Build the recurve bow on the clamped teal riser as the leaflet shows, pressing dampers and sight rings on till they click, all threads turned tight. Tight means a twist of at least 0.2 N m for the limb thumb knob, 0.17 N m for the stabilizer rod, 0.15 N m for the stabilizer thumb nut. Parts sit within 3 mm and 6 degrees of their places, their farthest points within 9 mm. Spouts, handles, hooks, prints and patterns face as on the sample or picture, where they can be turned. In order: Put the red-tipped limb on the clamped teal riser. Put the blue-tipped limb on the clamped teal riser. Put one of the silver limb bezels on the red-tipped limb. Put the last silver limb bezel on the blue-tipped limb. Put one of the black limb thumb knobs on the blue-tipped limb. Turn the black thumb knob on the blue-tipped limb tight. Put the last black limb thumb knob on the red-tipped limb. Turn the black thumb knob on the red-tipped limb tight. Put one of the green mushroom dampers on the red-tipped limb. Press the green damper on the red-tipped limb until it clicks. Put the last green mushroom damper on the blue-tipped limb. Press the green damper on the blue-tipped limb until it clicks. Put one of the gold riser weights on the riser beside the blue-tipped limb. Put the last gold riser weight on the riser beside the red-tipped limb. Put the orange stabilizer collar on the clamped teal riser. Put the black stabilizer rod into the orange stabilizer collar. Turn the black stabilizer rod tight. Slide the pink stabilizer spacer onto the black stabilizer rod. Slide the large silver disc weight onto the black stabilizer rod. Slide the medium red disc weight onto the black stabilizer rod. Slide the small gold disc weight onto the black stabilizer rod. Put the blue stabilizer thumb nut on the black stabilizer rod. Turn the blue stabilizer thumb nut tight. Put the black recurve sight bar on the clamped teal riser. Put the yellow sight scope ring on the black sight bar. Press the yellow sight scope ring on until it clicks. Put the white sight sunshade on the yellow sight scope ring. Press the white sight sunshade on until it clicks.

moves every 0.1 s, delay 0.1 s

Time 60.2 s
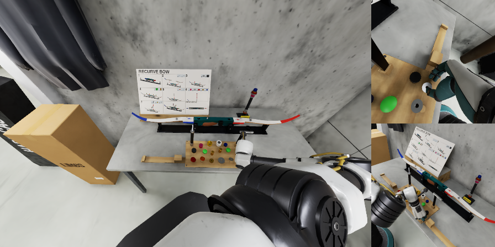C547 R588683340483597518597520485032t516523624i524570625m507570625r490541562l479540555e606584281 E466547

Rr500500502l500500503
Rr500500502
Rl500500501
hold
hold
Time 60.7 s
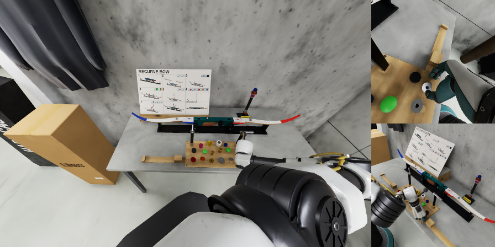C547 R588683340483597518597520485038t515520624i524573626m507573625r490541566l478539559e606584281 E466547

Rt500499500i500502500m500499500
Rt500492502i498510502m499491496
Rt500481501i496521501m498478480
Rt500473499i495526499m499473461
Rt500476497i494521496m501482458
Ri495511497
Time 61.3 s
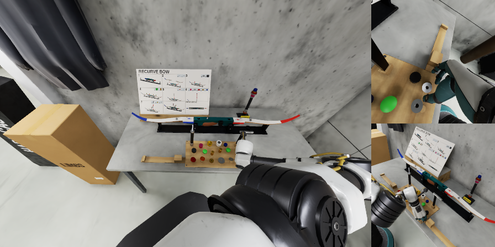C547 R588683340483597518597520485056t515502626i520595627m505549602r490541566l478539559e606584281 E466547

Rm501498491
Rm500500497
Ri499502499
R498498500498498499500t500511501i499489501
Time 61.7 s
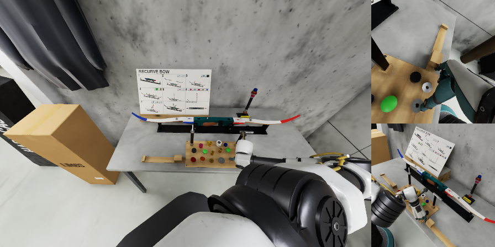C547 R588683340483597518597520485071t515488623i515604624m506543575r490541566l478539559e607584281 E466547

R496496501496495497500i499488501
R493495502494491494500t500513500i500488499
R492494503491487492500t500510496i500489490
R492494505490486492500t500512489i501487483
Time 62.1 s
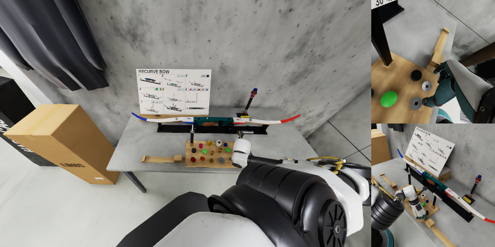C547 R586682341488599508599512495047t515504623i515587622m506543575r490541566l478539559e604591278 E466547

R493494505490485492500t501512484i502489485
R494494505490485491500t501510487i501496493
R494494505490485491500t500505493i500497498
R493495505490486491500t500503497i500497499
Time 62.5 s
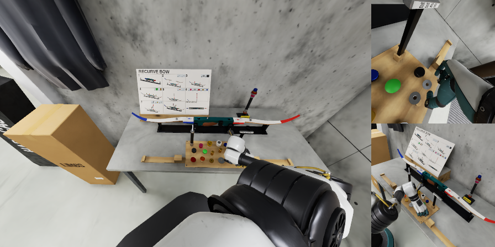C547 R585680342500600493599501515028t516517607i516576608m506543575r490541566l478539559e597603276 E466547

R494496505490485491500t500502499i500498499
R493495505490485491500t501507498i501495498m500500498r500500498l501500499
R493493505490485491500t500502500i500497500m500500499r500499500l501500500
R493492506490485491500t500506499i501494499m500500497r500500498l501500498
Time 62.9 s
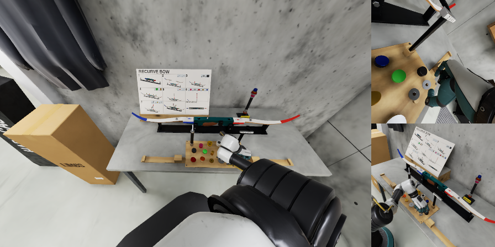C547 R583679344513597481594494533021t516522606i517572606m506543574r490540565l479539559e590611274 E466547

R493491506490485491500t500498501i500503501m500500501r500500501l500500501
R494495504492488493500
R498503500495494496500i499504501
R501507498498498499500
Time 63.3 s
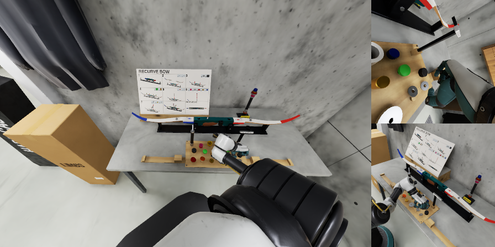C547 R582676345528592473585489551023t516521606i517574607m506543574r490540566l479539559e582617274 E466547

Rt500499500
hold
hold
hold
hold
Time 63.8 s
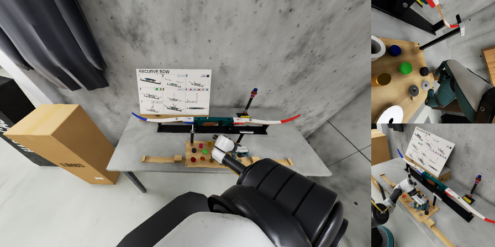C547 R582678345528592472585490551024t517520607i516574607m506543574r490540566l479539559e581618273 E466547

R500503498502498498500
R500507496504495496500
R501512494504493495500
R502514494504493495500
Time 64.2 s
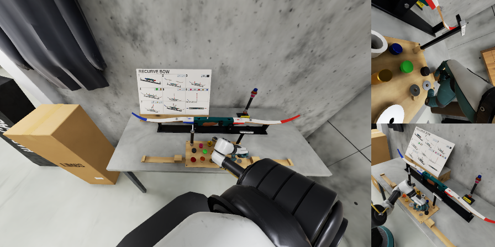C547 R583680344532592476582485555024t517520607i516574607m506543574r490540566l479539559e580620271 E466547

R503514495503495496500
R503512496502498498500
R503509498
R502507498501500500500
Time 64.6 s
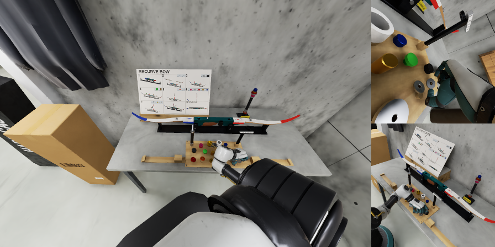C547 R585687342537591482578480559024t517520607i516574607m506543574r490540566l479539559e577622265 E466547

hold
hold
hold
R499499500t501505500i501495500
hold
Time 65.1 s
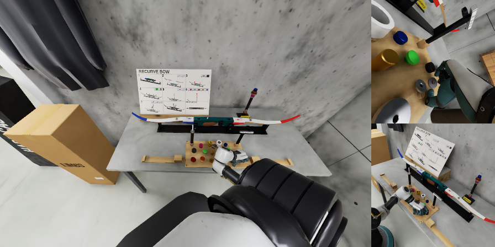C547 R585688342537591482578479559024t517520607i516574607m506543574r490540566l479539559e577622265 E466547

Ri500495500
Rt500502500i500495500
Rt500502500
Rt500502500
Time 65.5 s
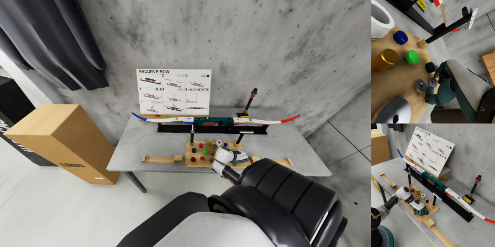C547 R585688342537591482578479559015t517525607i517567608m506543574r490540566l479539559e577622265 E466547

Rt500503500i500498500
Rt500500499
Rt500502498i501495498m500500497r500500498l500500498
Rt500505498i501493497r500500497l501500497
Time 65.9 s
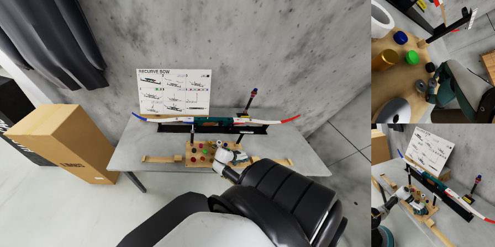C547 R585688342537591482578479559014t517526607i517566608m506543574r490540566l479539559e577622265 E466547

R499497500i501494497m500500497
R499494500m500500497r500500497l501501497
R499491501m500500497r500500497
R499489500m501500497r500500497l500500498
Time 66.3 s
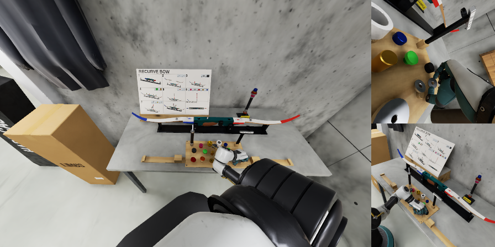C547 R585687342537591482578479559014t517526607i517566608m506543570r490540562l479540555e578622265 E466547

R499488500t500505497m501500497r500500497l500500498
R499489500
R499492500m500500497r500501497l500501498
hold
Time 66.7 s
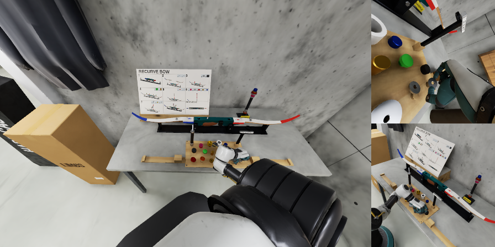C547 R585683342537591482578479559014t517526607i517566608m507543566r491540558l479540553e581620265 E466547

hold
Rm500501498r499501499l500501499
hold
R498498501
R495495504500499500500m500501499r500501499
R491491507500498501500
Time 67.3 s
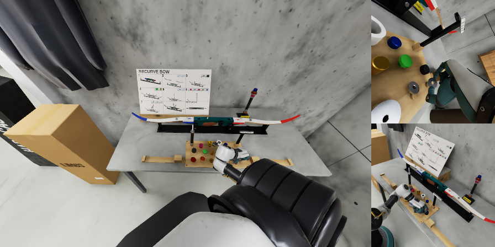C547 R585682342537591482578479559014t517526607i517566608m507545563r490542556l478542551e580620266 E466547

R484484514501497502500
R478476521502496504500
R472470528502494505500
R470466533502493505500
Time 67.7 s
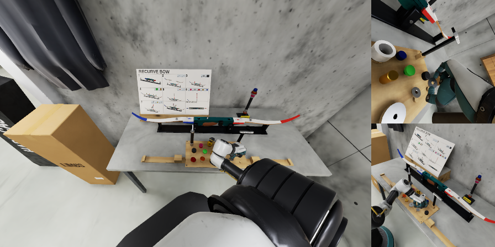C547 R577674350534593487576482563015t517526607i517566608m507545562r490542556l478542551e580620271 E466547

R473463537503493506500
R479463540503493507500
R491466544503492508500
R503470547504492509500
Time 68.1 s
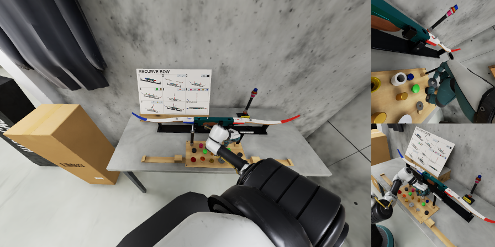C547 R569661364527596492571486569015t517526607i517566608m507545562r490542556l478542551e579619279 E466547

R516476548504493510500
R527483547503494510500
R534489546502495509500
R537493544503495509500
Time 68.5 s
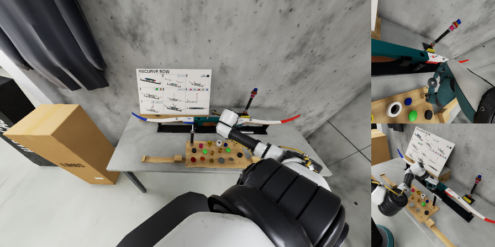C547 R578653387513599499565493576015t517526607i517566608m507545562r490542556l478542551e593597296 E466547

R538496544503495509500
R539497542503496509500
R536499538503496508500
R531502531503496506500
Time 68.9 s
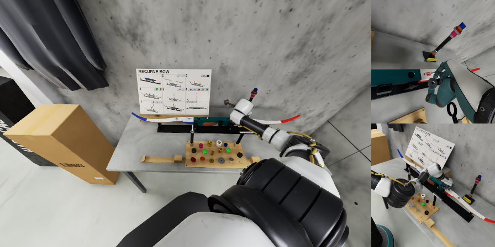C547 R591652402501600502561498579015t517526607i517566608m507545562r490542556l478542551e593591301 E466547

R520507519
R509509508501499501500
R502507501
hold
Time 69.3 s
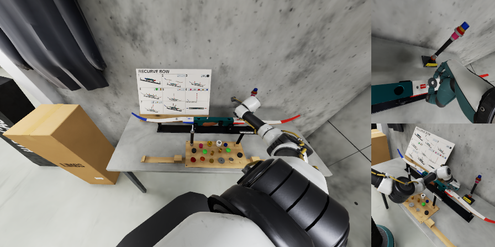C547 R599655410496600504559499581015t517526607i517566608m507545562r490542556l478542551e586595306 E466547

R499500498
hold
hold
hold
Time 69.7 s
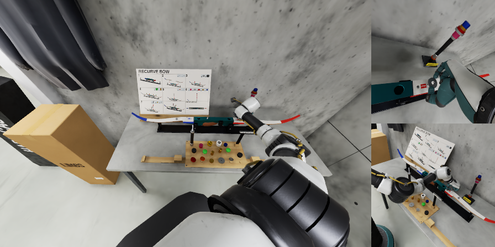C547 R599656410496600504559499581015t517526607i517566608m507545562r490542556l478542551e586596306 E466547

hold
R499497498
R499497497
hold
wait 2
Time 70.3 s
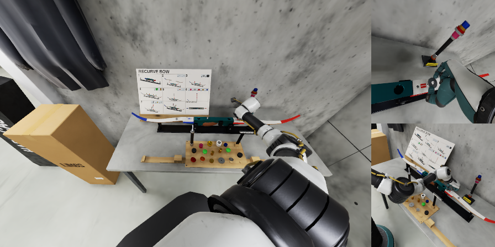C547 R599655410496600504559499581015t517526607i517566608m507545562r490542556l478542551e587595306 E466547

R499501499
R499504498
R499506498
R499505499
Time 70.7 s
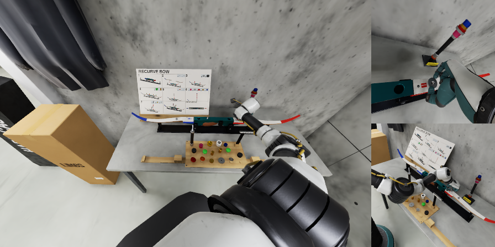C547 R599657409497600504559499581015t517526607i517566608m507545562r490542556l478542551e586596306 E466547

R499505499
R499504499
hold
R499499498
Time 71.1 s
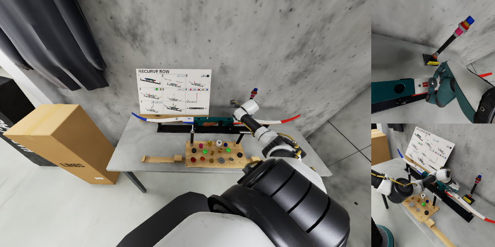C547 R599660410496600504559499581015t517526607i517566608m507545562r490542556l478542551e584598306 E466547

hold
hold
hold
R499501499t501509496i502490496m500500501
R499503499r500500501
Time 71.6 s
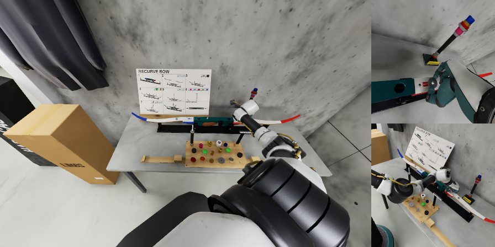C547 R599660409496600504559499581015t517526607i517566608m507545562r490542556l478542551e584598306 E466547

Rt500503499i500497499r500500501
Rt500499500i500501500m500500499r500500499
Rt499496500i499503500r500500499
Rt499494501i499506500
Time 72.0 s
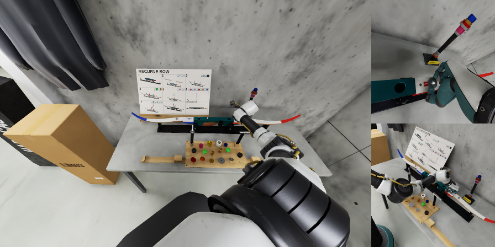C547 R599661409496600504559499581015t517526607i517567608m507545563r490542556l478542551e583599306 E466547

Rt499496500i499506500m500499505r500499504l500500503
Rm500498507l500499503
Rm500498508r500499507l501498506
Rm500500506r500499505
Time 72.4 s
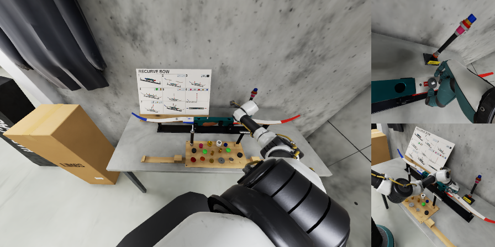C547 R599661409496600504559499581022t516521607i516573608m507543569r490541561l478540555e583599306 E466547

R499493499m499501505r500499505l500500503
R499487498500499500500t500499500i500501500r500500502l500500502
R495485496500493500500r500500502
R490486494500487501500
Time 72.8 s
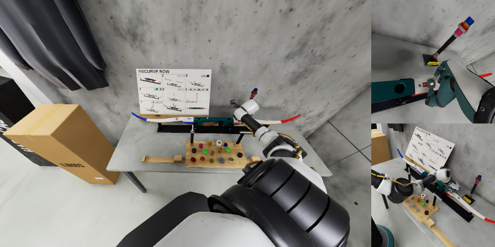C547 R599658409496600504558499582024t516520607i516574608m506544574r490540565l479540558e584598306 E466547

R487490492499483501500
R486494492499482501500l500500501
R485498491499481502500
R485499491499480502500
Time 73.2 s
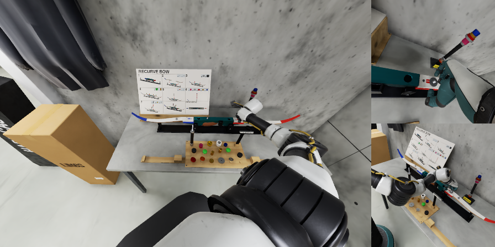C547 R593656406494600501533501594024t516520607i516574608m506544574r490540566l479539560e594588303 E466547

R485499491499480502500
R486498492499481502500
R486498491499481501500
R486499491499481501500
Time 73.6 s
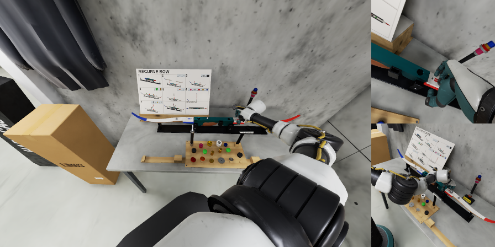C547 R588656404492600498509502600024t516520607i516574608m506544574r490540566l479539560e597582303 E466547

R485500490499481501500
R485500489499481502500
R485500488499481502500
R485500488499480501500
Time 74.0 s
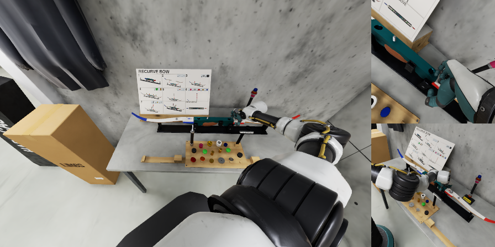C547 R582657400491599495482503598024t516520607i516574608m506544574r490540566l479539560e598577304 E466547

R484501486499480501500
R484501485499481501500
R484502484500481501500
R483503483500480501500
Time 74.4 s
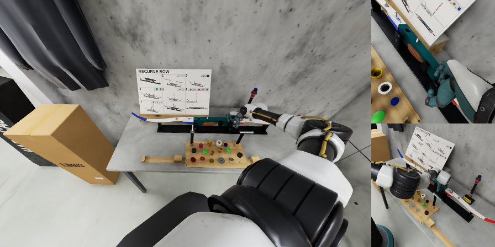C547 R575659394492599491453504588024t516520607i516574608m506544574r490540566l479539560e598574305 E466547

R482504481500480501500
R482504480500481501500
R483505478500481501500
R483506476500481501500
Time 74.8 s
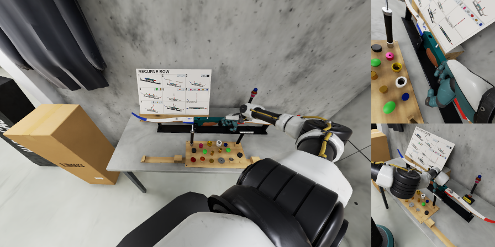C547 R569661387493599490433503574024t516520607i516574608m506544574r490540566l479539560e598575305 E466547

R482508473501480501500
R482508472501481501500
R483508471501481501500
R484508470501481501500
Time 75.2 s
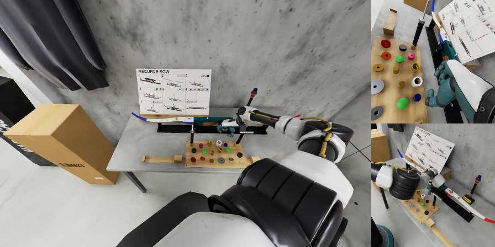C547 R561665375495599489413501550024t516520607i516574608m506544574r490540566l479539560e599575304 E466547

R485509468501480500500
R486509467501481500500
R486509467501481501500
R487508469501482501500
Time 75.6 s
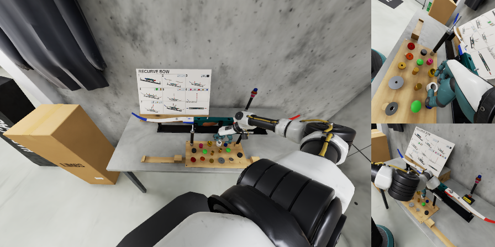C547 R556670362497599490403499524024t516520607i516574608m506544574r490540566l479539560e600575302 E466547

R490506476501486501500
R493503484500491500500
R496500491500496500500
hold
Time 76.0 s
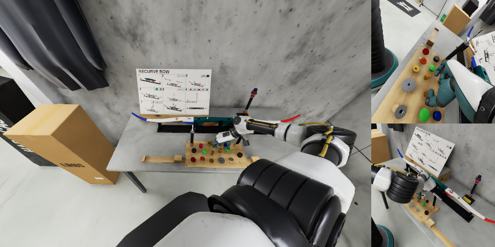C547 R553672355498599490401499510024t516520607i516574608m506544574r490540566l479539560e600576301 E466547

hold
hold
hold
B499500499
B495496490
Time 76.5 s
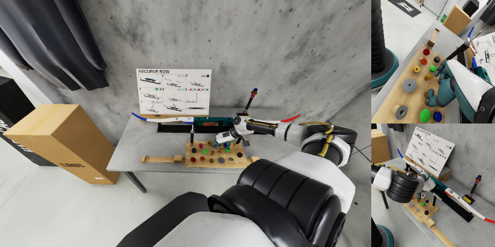C547 R553672355498600490401499510024t516520607i516574608m506544574r490540566l479539560e601576301 E466547

B489491476
B485488466
B485489467
B491493480
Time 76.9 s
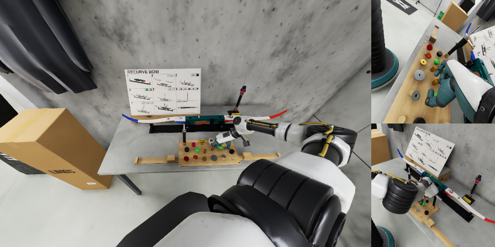C547 R553672355497599490401498510024t516520607i516574608m506544574r490540566l479539560e600576301 E466547

hold
hold
hold
hold
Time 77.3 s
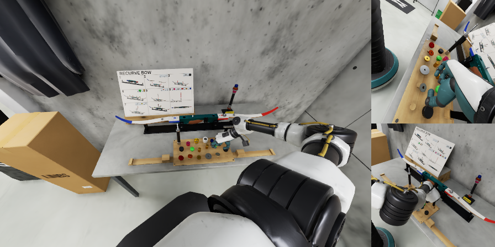C547 R552672355498600490401499510024t516520607i516574608m506544574r490540566l479539560e600576301 E466547

hold
hold
hold
hold
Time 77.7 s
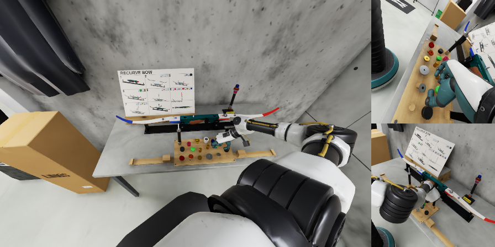C547 R553672355497600490401498510024t516520607i516574608m506544574r490540566l479539560e600576301 E466547

hold
hold
R499503499
R500509499
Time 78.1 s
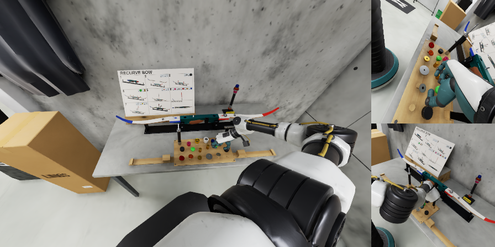C547 R553672355498600490401499510024t516520607i516574608m506544574r490540566l479539560e601576301 E466547

R500518499
R500524499
R498525498
R498521498
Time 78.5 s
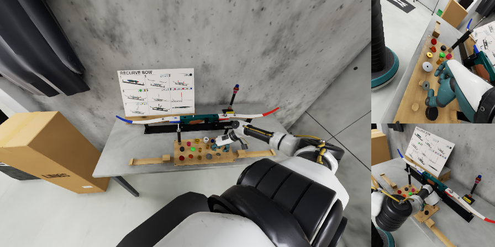C547 R553681355497599490401498510024t516520607i516574608m506544574r490540566l479539560e598587297 E466547

R499516498
R499512498
R499510498
R498508499
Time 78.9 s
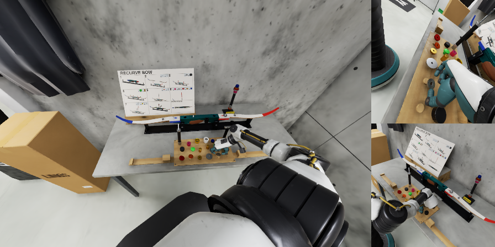C547 R553688354497599490401498510024t516520607i516574608m506544574r490540566l479539560e594597294 E466547

R499504499
hold
hold
Rt501506500i501495500
hold
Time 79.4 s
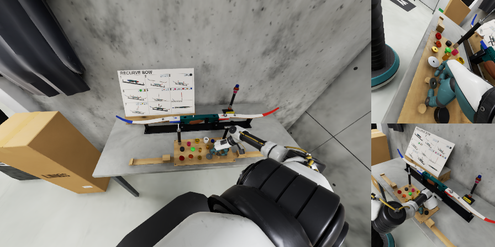C547 R553690354498600490401498510024t516520607i516574608m506544574r490540566l479539560e592600293 E466547

Ri501495500
Ri500495500
Ri500495500
Rt500497499i500499499
